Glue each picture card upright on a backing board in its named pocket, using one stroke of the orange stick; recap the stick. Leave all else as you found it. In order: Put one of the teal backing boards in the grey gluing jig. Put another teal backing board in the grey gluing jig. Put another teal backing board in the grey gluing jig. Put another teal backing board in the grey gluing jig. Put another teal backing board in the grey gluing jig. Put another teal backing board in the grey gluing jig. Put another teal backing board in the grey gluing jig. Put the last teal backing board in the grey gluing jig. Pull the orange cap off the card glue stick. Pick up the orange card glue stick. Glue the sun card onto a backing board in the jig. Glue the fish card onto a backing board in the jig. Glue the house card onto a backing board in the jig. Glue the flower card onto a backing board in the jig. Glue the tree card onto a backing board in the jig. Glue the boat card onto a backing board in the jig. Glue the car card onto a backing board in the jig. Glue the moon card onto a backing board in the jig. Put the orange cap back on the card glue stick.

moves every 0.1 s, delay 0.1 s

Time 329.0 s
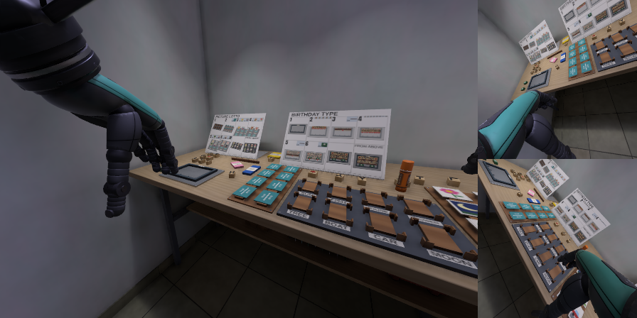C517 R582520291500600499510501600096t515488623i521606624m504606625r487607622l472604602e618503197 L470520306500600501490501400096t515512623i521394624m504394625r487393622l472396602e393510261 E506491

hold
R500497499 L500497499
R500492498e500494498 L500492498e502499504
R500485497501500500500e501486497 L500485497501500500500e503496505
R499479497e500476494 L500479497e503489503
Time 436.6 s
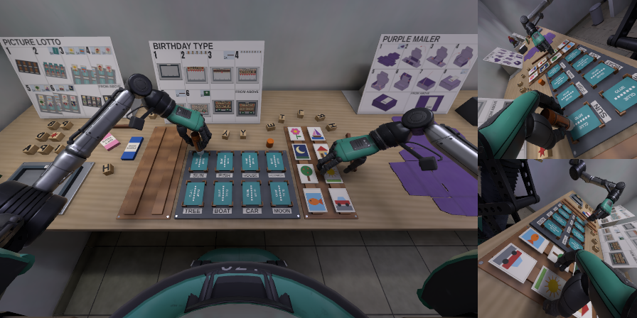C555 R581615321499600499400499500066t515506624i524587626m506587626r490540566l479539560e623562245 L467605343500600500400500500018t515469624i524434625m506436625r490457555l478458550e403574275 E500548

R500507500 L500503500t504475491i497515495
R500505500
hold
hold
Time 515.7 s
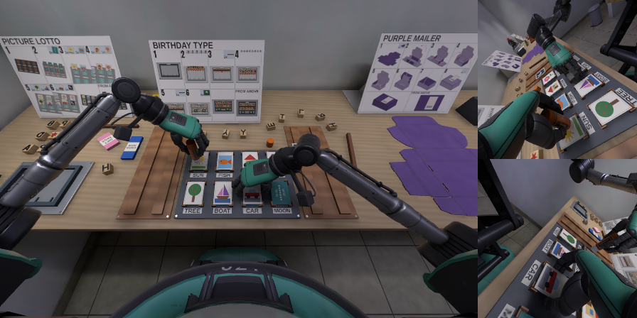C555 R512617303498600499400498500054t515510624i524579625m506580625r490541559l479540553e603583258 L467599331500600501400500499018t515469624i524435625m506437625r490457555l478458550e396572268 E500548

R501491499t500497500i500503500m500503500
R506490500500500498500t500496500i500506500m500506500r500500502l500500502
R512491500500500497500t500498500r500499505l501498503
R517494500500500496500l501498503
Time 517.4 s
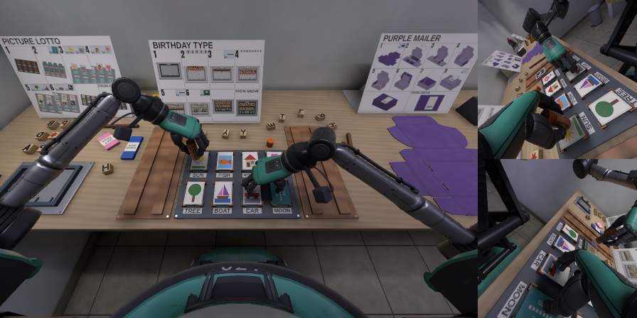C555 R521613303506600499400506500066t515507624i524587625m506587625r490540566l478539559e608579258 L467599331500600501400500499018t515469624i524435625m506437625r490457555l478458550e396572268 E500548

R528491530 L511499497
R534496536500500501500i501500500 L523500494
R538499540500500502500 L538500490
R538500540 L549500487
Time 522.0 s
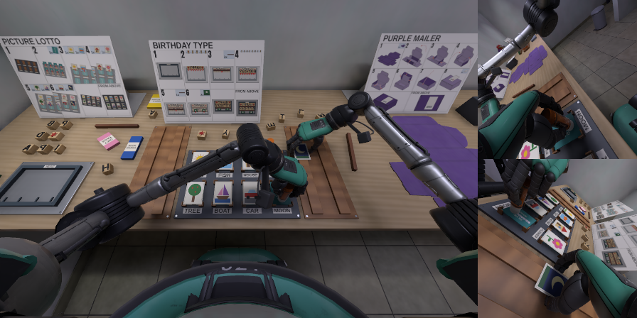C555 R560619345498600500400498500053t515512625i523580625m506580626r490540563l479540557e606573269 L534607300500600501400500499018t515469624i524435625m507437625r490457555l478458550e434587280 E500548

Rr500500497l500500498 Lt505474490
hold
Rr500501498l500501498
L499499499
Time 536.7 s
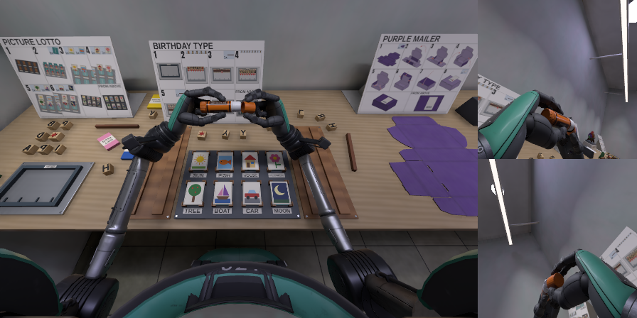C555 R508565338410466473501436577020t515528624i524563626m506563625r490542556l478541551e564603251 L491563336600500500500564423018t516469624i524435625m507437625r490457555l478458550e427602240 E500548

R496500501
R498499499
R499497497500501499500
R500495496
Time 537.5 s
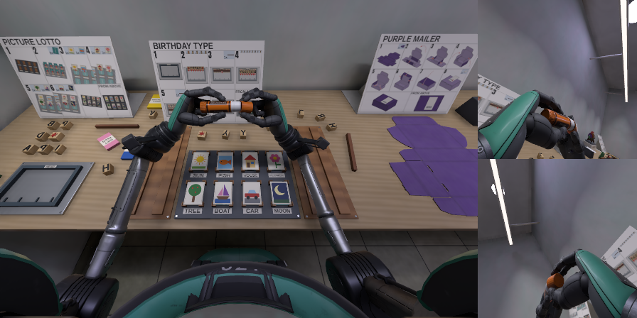C555 R506563336408470477501436577020t514528624i524562625m506563625r490542556l478541551e563603250 L491563336600500500500564423018t516469624i524435625m507437625r490457555l478458550e427602240 E500548

R499495495500513485500
R497495496500513485500
R496497497500510488500t504519494 Lt502474490
R495498499500506492500
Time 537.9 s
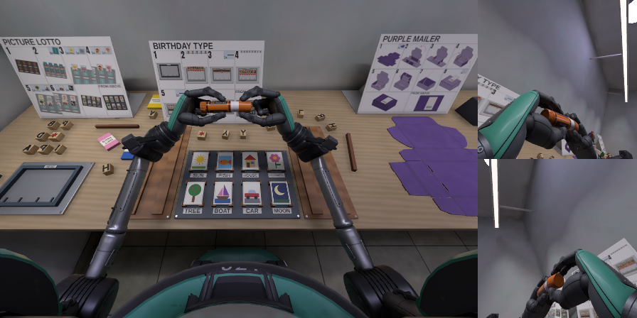C555 R505562335401490494501436577020t514528624i524562625m506563625r490542556l478541551e571603243 L491563336600500500500564423018t516469624i524435625m507437625r490457555l478458550e427602240 E500548

R495500500500503496500
R496500501
hold
hold
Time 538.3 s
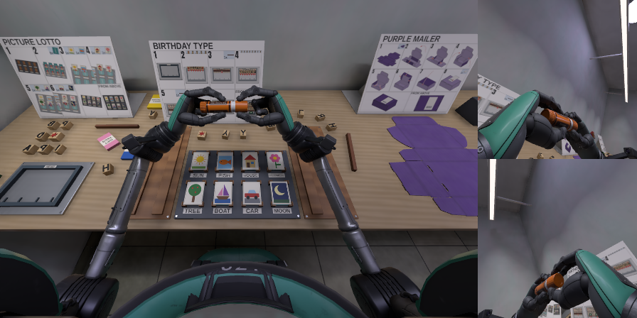C555 R503562336400495498501436577020t515528624i524563625m506563625r490542556l478541551e573603242 L491563336600500500500564423018t516469624i524435625m507437625r490457555l478458550e427602240 E500548

hold
R499500499
R497500499
R494500500
R493499500
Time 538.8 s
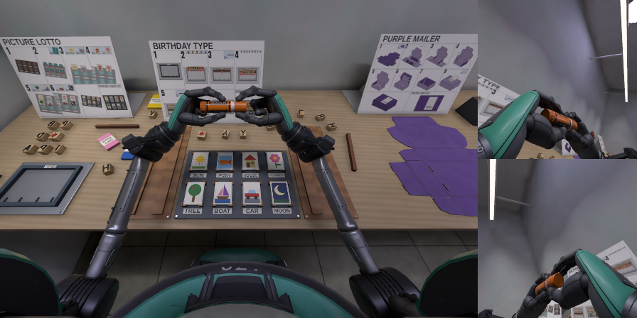C555 R503563336400495498501436577020t515528624i524563625m506563625r490542556l478541551e573603242 L491563336600500500500564423018t516469624i524435625m507437625r490457555l478458550e427602240 E500548

R493499500
R493500499
R492500499
R491500499
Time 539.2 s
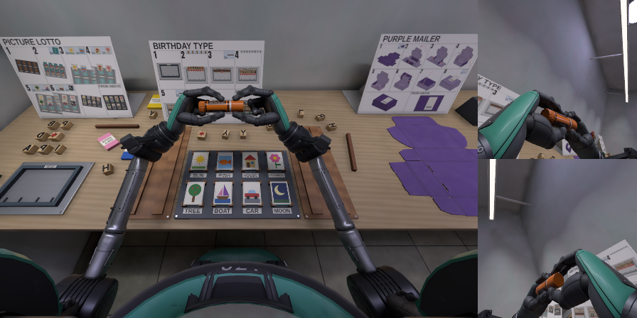C555 R501562336400495498501436577019t515528624i524563625m506562624r490542556l478541551e572603243 L490563337600500500500564423018t516469624i524435625m507437625r490457555l478458550e427602240 E500548

R492500499
R493500499
hold
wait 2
R500499499
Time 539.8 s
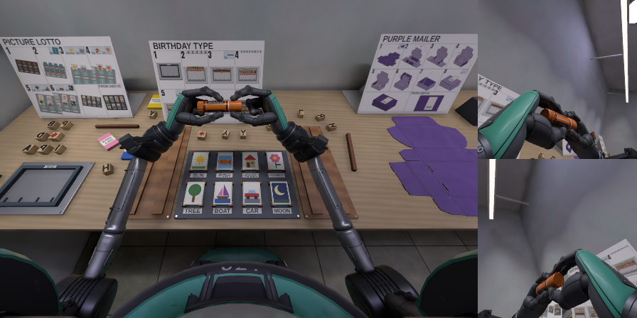C555 R500563336400495498502436577019t515528624i524563625m506562624r490542556l478541551e571603243 L489563337600500500500564423018t516469624i524435625m507437625r490457555l478458550e427602240 E500548

R505499499
R507500499
R506500499
hold
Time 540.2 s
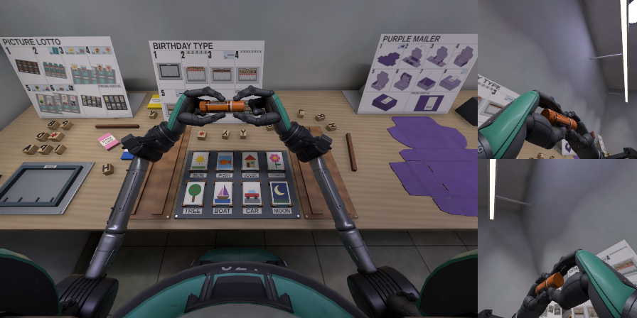C555 R502563336400495498501436577020t515528624i524563625m506562625r490542556l478541551e572603242 L491563336600500500500564423018t516469624i524435625m507437625r490457555l478458550e427602240 E500548

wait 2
L498500500t501486496i498508497m500505498
Lt500499500i500501500m500501500
L498500500t500501500i500499500m500499500
Lt500501500i500499500m500498500
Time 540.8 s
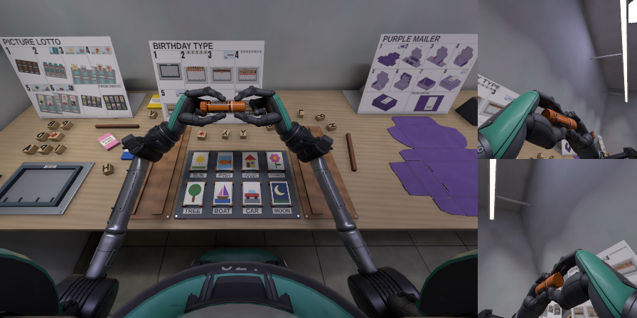C555 R502563336400495497501436577020t515528624i524563625m506562625r490542556l478541551e572603242 L491563336600500500500564423021t516471625i524434625m507437626r490457555l478458550e427602240 E500548

Lt500501500i500498500m500498500
L498499500t500502500i500498500m500497500
L493499500t500509500i500491500m500491500r500502504l500502503
Rt502518495i497487496m500495499 L486499500t499514500i499486500m500486500l500501503
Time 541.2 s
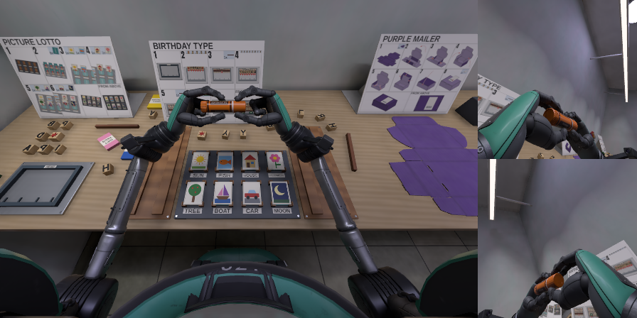C555 R502563336400495498501436577020t515528624i524563625m506562625r490542556l478541551e572603242 L490563336600500500500564423025t516473625i525431625m507434626r490457556l478458550e427602240 E500548

L476500499i499489500m499488500r500502507l501502506
R500500500 L467500499i499496500r500500504l500501503e486496496
R502500502501500498500 L459500500t500502500r500500503l501502503e484494497
R504501504502499495500 L455500500r500500502l501501503e484494498
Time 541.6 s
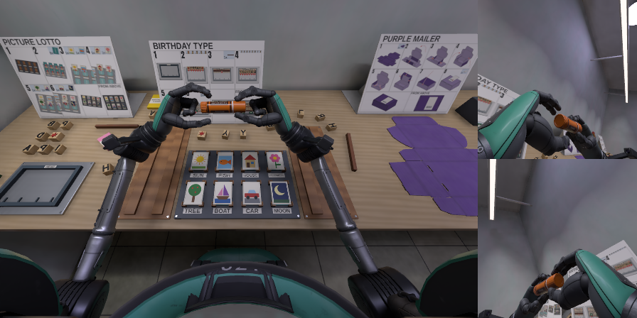C555 R502563336400495497501436577020t515528624i523563625m506562625r490542556l478541551e572603242 L480563336600500500500564423051t515486625i524420625m506421626r490459562l478460556e423601239 E500548

R506503507503498492500 L454500500r500500502e485494498
R508506509503497489500 L455500500r500500502l500500502e485494500
R510507511504496485500 L459499501r500500502e487494501
R511508513505496482500 L465500500l500500501e489495502
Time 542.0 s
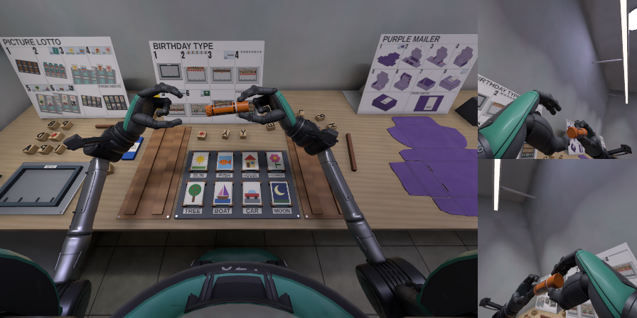C555 R505565338400508494491433574020t515528624i523563625m506562625r490542556l478541551e577601247 L461563336600500500500564423050t515486625i523420625m506420626r490459564l479461559e417599238 E500548

R512508514505496481500 L474500500r500501501
R513508514505496481500 L481500500
R513508514505496482500 L489499500
R512509514505496482500
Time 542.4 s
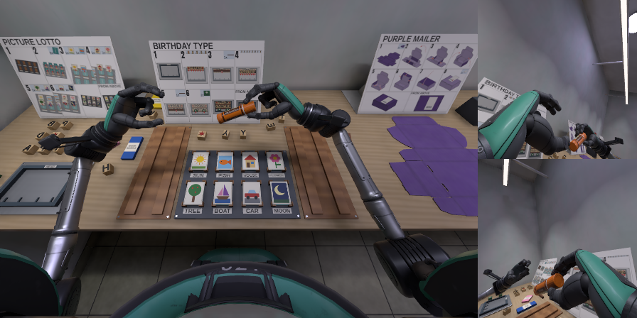C555 R510569344406533490469434568020t515528624i523563625m506562625r490542556l478541551e587595257 L451563337600500500500564423050t515486625i523420625m506420626r490460566l479461559e414597238 E500548

R512508514505495481500
R512508513505495481500
R512508513505496481500
R511509513506496481500
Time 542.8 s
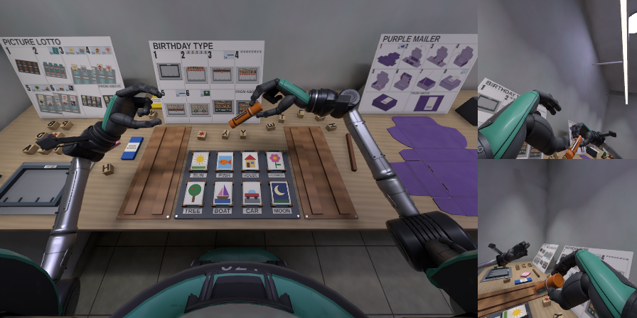C555 R515574349419557487448440561020t515528624i523563625m506562625r490542556l478541551e593587266 L451563336600500500500564423050t515486625i523420625m506420626r490460566l479461559e413597238 E500548

R511508514506496481500
R511509513505495481500
R511509513505495481500
R510509513505496481500
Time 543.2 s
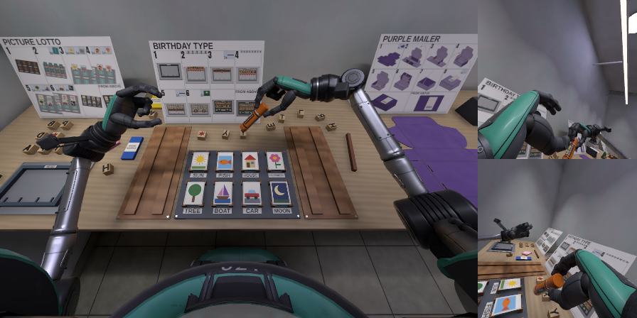C555 R520579354437577487430451553020t515528624i523563625m506562625r490542556l478541551e595579274 L451563336600500500500564423050t515486625i523420625m506420626r490460566l479461559e413597238 E500548

R510509513506496481500
R510510513506496481500
R510510513505495481500
R510510513505495481500
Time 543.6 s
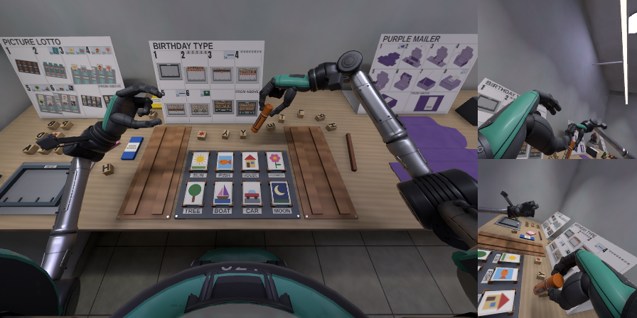C555 R525584360459591491417468545020t515528624i523563625m506562625r490542556l478541551e595572281 L451563336600500500500564423050t515486625i523420625m506420626r490460566l479461559e413597238 E500548

R510509513506495481500
R510511512506496482500
R510514512505496482500
R509518512505496482500
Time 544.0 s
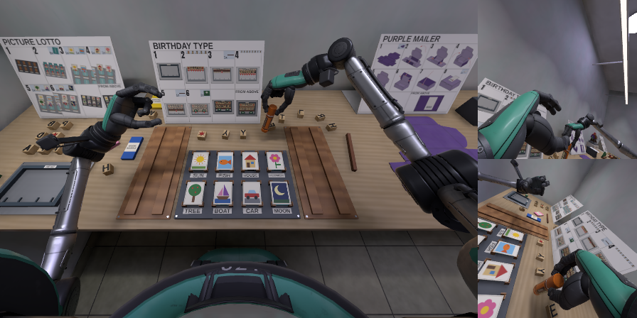C555 R530589365484599495408487538020t515528624i523563625m506562625r490542556l478541551e593566287 L451563336600500500500564423050t515486625i523420625m506420626r490460566l479461559e413597238 E500548

R506521509504497487500
R503525504
R501523500501500498500
R501517500
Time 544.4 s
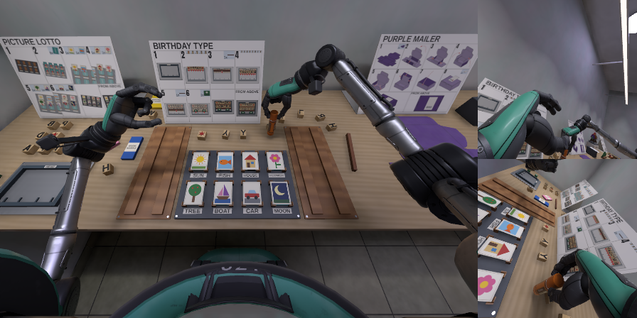C555 R533598368499600499406499534020t515528624i523563625m506562625r490542556l478541551e591565289 L451563336600500500500564423050t515486625i523420625m506420626r490460566l479461559e414597238 E500548

R500510500
R500507500t501518495m500495497
hold
hold
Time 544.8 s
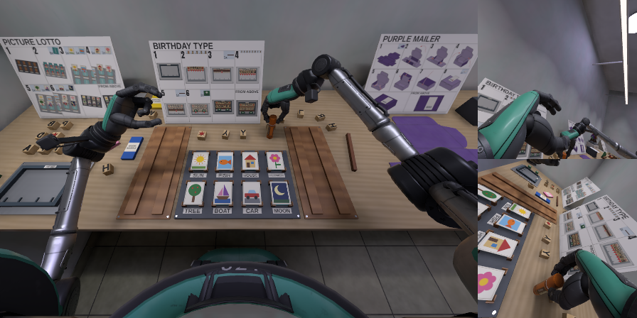C555 R533602368500600500406500534020t515528624i523563625m506562625r490542556l478541551e591567289 L451563336600500500500564423050t515486625i523420625m506420626r490460566l479461559e413597238 E500548

Rt501513497i499490497m500496499
Rt501505499i500497499m500498500
R500500500t501500500i500501500m500501500
Rt501499500i499502500
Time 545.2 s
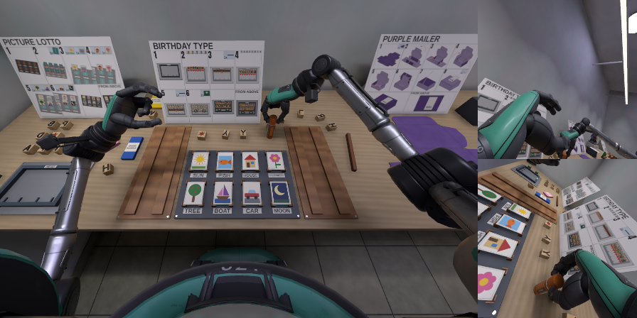C555 R533602368500600500406500534022t514527624i524563626m506563625r490542556l478541551e591567288 L451563336600500500500564423050t515486625i523420625m506420626r490460566l479461559e413597238 E500548

Rt500498500i499502500m500502500
Rt500498500i500502500m500503500
R500498500t500495500i500507500m500507500r500499501l500499501
R500494500t500490500i500512500m500512500r500497503l500499504
R500485500t501489500i500512500m500513500r500498506l500499503
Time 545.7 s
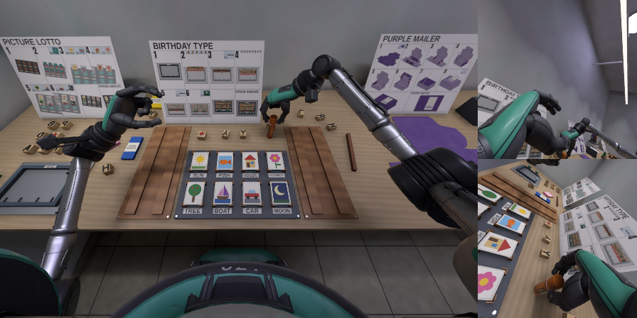C555 R533601368500600500406500534031t514523624i523569626m506568625r490542557l478541552e591567288 L451563336600500500500564423050t515486625i523420625m506420626r490460566l479461559e413597238 E500548

R501477499t501493500l501499506
R505468496r500500503l501499504e508487502
R512463491r500500502l501499504
R524464481r500500502
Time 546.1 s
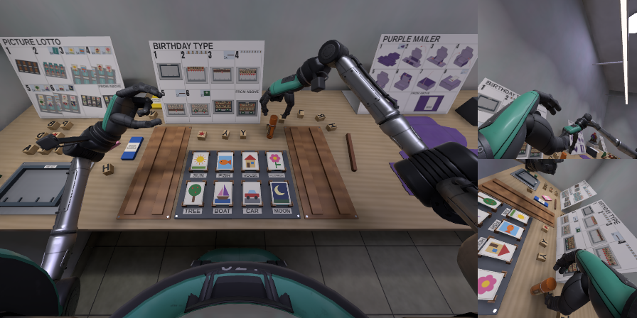C555 R534592367500600500406500534050t515514624i523579626m506579625r490540562l479539558e592564289 L451563336600500500500564423050t515486625i523420625m506420626r490460566l479461559e414597238 E500548

R535471474r500500502
R537478472r500500502l500500501
R532482475r500500502
R524486481
